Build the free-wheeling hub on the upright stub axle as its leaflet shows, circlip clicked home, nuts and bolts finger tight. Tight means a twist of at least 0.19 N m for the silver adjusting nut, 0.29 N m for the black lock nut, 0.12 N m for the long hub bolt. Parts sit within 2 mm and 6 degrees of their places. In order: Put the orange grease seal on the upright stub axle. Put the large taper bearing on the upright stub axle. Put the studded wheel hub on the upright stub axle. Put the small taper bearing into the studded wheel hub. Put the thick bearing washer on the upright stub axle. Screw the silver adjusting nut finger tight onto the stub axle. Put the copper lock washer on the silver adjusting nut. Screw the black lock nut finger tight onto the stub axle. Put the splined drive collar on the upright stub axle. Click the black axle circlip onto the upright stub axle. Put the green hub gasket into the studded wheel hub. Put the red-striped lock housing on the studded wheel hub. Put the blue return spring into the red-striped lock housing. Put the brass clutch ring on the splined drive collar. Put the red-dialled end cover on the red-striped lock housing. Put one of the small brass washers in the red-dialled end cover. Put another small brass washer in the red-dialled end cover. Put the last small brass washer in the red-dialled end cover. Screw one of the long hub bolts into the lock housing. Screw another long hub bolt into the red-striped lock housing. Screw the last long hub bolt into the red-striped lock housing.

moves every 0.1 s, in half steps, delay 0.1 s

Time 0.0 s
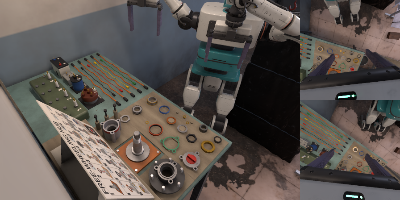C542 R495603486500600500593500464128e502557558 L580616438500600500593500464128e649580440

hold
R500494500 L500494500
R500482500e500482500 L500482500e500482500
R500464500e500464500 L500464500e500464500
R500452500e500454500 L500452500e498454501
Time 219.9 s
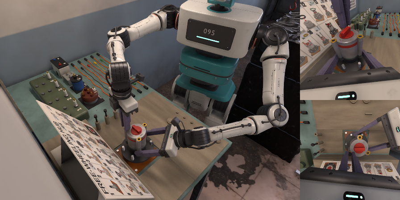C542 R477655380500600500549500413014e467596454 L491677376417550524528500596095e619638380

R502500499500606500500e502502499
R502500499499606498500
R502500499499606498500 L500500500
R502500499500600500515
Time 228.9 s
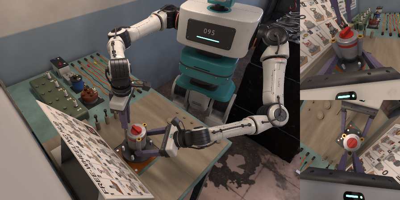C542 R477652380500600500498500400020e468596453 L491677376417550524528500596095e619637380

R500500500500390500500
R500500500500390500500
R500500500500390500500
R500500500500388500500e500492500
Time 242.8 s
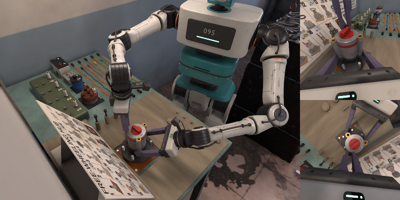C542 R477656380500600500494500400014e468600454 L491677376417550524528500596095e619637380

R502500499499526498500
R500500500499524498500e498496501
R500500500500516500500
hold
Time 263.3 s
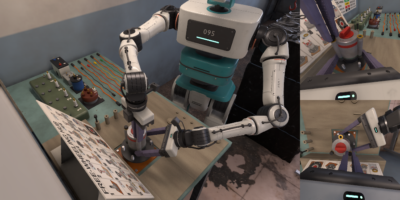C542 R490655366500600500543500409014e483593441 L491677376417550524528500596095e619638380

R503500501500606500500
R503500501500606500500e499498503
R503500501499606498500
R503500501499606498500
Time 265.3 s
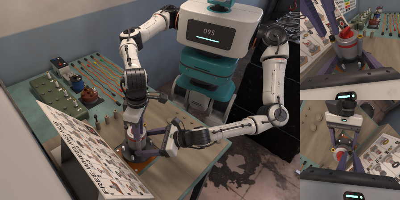C542 R490652366500600500492500400022e482592441 L491677376417550524528500596095e619638380

R502498499500390500500
R500498500500390500500
R500502500500388500500
R500502500500388500500
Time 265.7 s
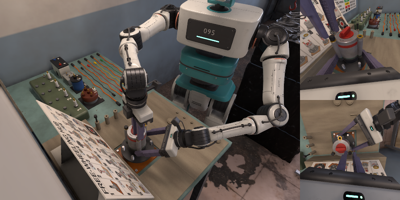C542 R490652366500600500569500427022e482591441 L491677376417550524528500596095e619638380

R502500499501390502500e502492499
R500500500501390502500
R500498500500390500500
R500500500500390500500
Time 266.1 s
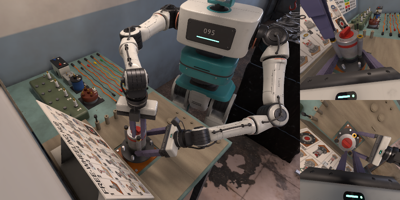C542 R491652366500600500600500492022e482591441 L491677376417550524528500596095e619637380

R500500500500390500500
R500500500500390500500e500494500
R502500499500388500500
R499498498500388500500
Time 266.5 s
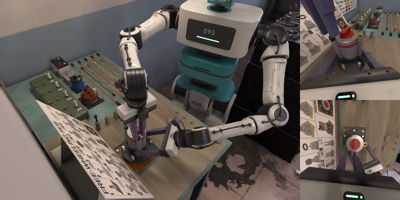C542 R491652366500600500566500575022e482590441 L491677376417550524528500596095e619638380

R500500500500390500500
R500500500500390500500e498494501
R500500500498390501500
R500500500498390501500
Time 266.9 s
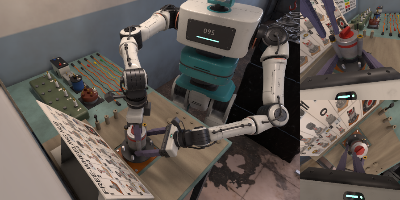C542 R490652366500600500488500599022e482590441 L491677376417550524528500596095e619637380

R502502499500390500500
R500500500500392500500
R500500500500410500500
R500502500500434500500e500494500
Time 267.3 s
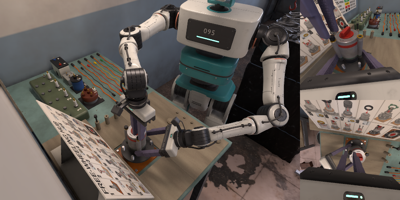C542 R490652367500600500422500563022e482590441 L491677376417550524528500596095e619638380

R502512499500464500500
R499520498500488500500
R500518500500498500500
hold
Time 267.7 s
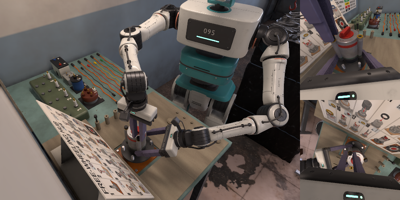C542 R491655366500600500413500549022e482591441 L491677376417550524528500596095e619638380

hold
hold
R500500500500500500485
hold
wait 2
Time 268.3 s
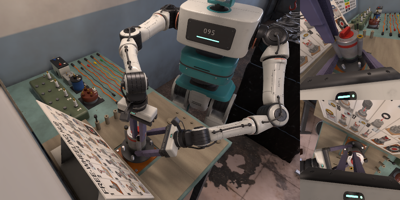C542 R490655366500600500413500549014e482591441 L491677376417550524528500596095e619638380

hold
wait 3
R500500500500546500500
R500500500500590500500
R500500500500606500500
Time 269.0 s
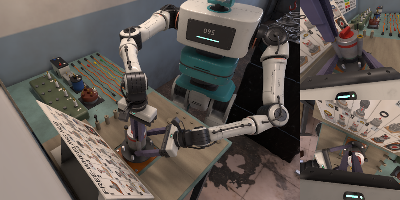C542 R491655366500600500427500568014e482592441 L491677376417550524528500596095e619637380

R500500500500606500500e500498500
R500500500500606500500
R500500500500606500500
R500500500500608500500
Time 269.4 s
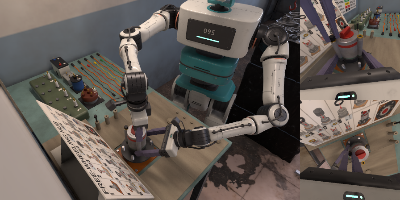C542 R491655366500600500498500600014e482592441 L491677376417550524528500596095e619637380

R500500500500608500500e502498499
R500500500500606500500
R501500502500606500500
R501500502500606500500
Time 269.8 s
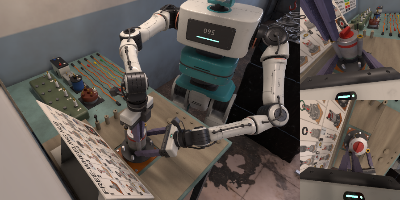C542 R491655366500600500571500571014e482592441 L491677376417550524528500596095e619637380

R501500502502606499500e502496499
R501500502502606499500
R501500502502608499500
R501500502500608500500
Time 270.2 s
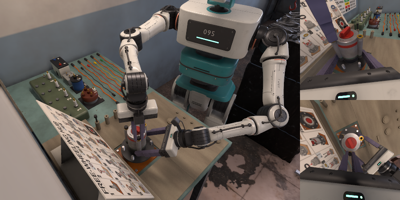C542 R490655366500600500600500498014e482592441 L491677376417550524528500596095e619638380

R501500502500606500500
R501500502499606498500
R503500501499606498500e500498500
R503500501500606500500
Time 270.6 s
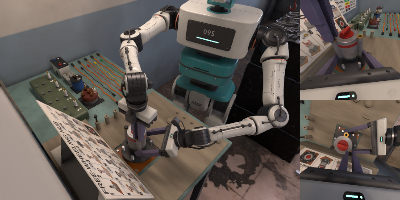C542 R490655366500600500568500427014e482593441 L491677376417550524528500596095e619638380

R503500501502608499500
R503500501501608497500
R503500501499606498500
R503500501500606500500e498496501
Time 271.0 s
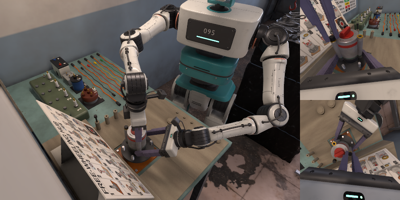C542 R490655366500600500494500400014e483594441 L491677376417550524528500596095e619637380

R503500501500606500500
R502500499500606500500
R502500499500600500515
R502500499500562500508
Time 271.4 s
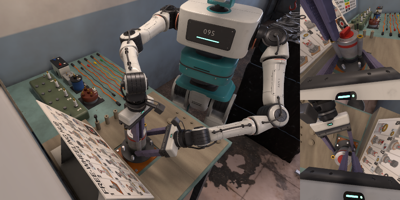C542 R490655366500600500424500435014e483594441 L491677376417550524528500596095e619638380

R502500499500522500500
hold
R500498500
R500486500
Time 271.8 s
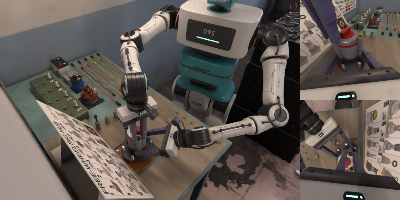C542 R491655366500600500413500450022e483594441 L491677376417550524528500596095e619638380

R500476500500492500500
R500482500500454500500
R500492500500412500500
R499498498500392500500e501492502
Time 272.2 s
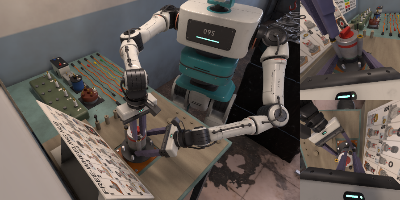C542 R491652367500600500428500431022e483593440 L491677376417550524528500596095e619638380

R499500498500390500500
R500500500500390500500
R501502502500390500500
R500500500500390500500e498494501
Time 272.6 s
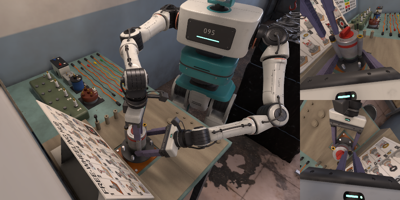C542 R491652366500600500502500400022e482592441 L491677376417550524528500596095e619637380

R500500500500388500500
R500500500500388500500
R500500500500390500500
R500500500500390500500e502494499
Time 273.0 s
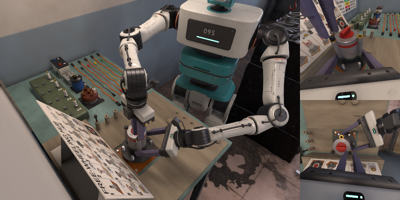C542 R490652366500600500569500428022e482592441 L491677376417550524528500596095e619638380

R500500500501390502500
R500500500500390500500
R502500499500390500500
R502500499500390500500
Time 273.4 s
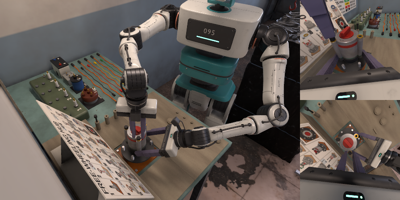C542 R490652366500600500599500512022e482591441 L491677376417550524528500596095e619637380

R502500499500388500500e500492500
R500500500500390500500
R497498499499390503500
R500500500500390500500
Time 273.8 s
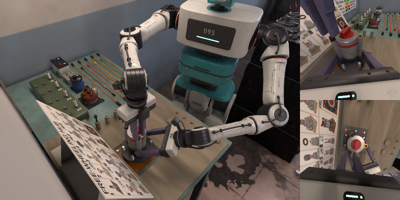C542 R491652366500600500558500582022e482590441 L491677376417550524528500596095e619637380

R500500500500390500500
R500500500500390500500e498494501
R500500500500388500500
R500500500500388500500
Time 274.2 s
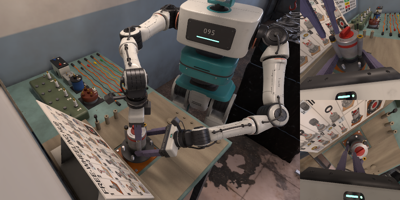C542 R490652366500600500478500598022e482590441 L491677376417550524528500596095e619637380

R502500499500394500500
R500500500498412501500
R500502500500432500500
R500514500500462500500
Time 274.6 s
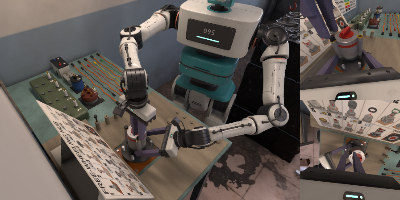C542 R491652366500600500423500563022e482590441 L491677376417550524528500596095e619637380

R502524499e498504501
R500518500
hold
R500500500
